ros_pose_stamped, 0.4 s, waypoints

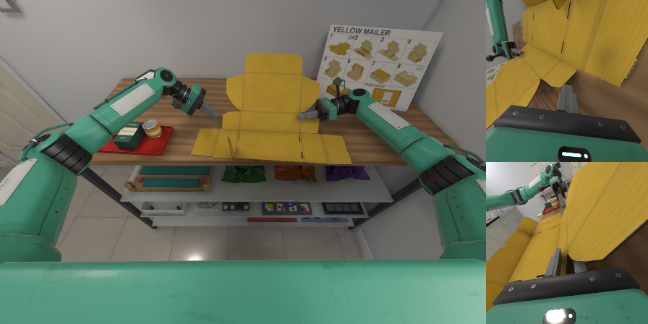R 709 -233 915, -1 96 -28, 97 -5 -22, 22. L 723 110 911, -4 -78 -62, 3 62 -78, 0. Base. Head 0 52. Camera 132 -1 1355, 61 0 -79, -1 -100 0
right_pose: {position: {x: 0.7090, y: -0.2327, z: 0.9151}, orientation: {x: -0.623, y: -0.503, z: -0.369, w: 0.472}}
right_gripper: {position: 0.0222}
left_pose: {position: {x: 0.7227, y: 0.1102, z: 0.9113}, orientation: {x: -0.021, y: -0.901, z: 0.434, w: 0.014}}
left_gripper: {position: 0.0000}
base: {forward: 0.0000, left: 0.0000, turn_left: 0.000}
head: {pan: -0.006, tilt: 0.908}

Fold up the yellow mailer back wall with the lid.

right_pose: {position: {x: 0.6830, y: -0.2322, z: 0.9304}, orientation: {x: -0.622, y: -0.503, z: -0.372, w: 0.472}}
right_gripper: {position: 0.0002}
left_pose: {position: {x: 0.7220, y: 0.1102, z: 0.9117}, orientation: {x: -0.021, y: -0.901, z: 0.434, w: 0.014}}
left_gripper: {position: 0.0001}
head: {pan: -0.007, tilt: 0.907}
